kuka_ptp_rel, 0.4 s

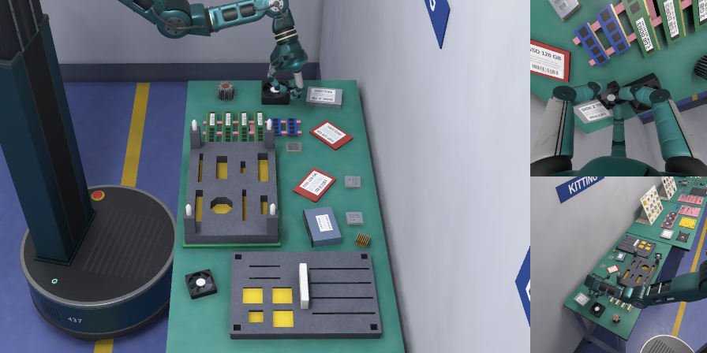R joints -21 38 62 -37 -83 -114, 600 127 80, 0 0 -100, -69 73 0, 29, tips 0 -29 153, 8 5 147, -26 15 153. Torso joints 731. Base. Camera 848 -1450 1351, -13 69 -71, 98 20 1

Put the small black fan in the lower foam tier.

PTP_REL {A1 -0.01, A2 2.59, A3 10.83, A4 0.02, A5 -10.81, A6 -7.96}
GRIP(14.1)
SET_index({index_x 0.5, index_y 1.1, index_z 1.0})
SET_middle({middle_x 0.1, middle_y -1.9, middle_z -0.4})
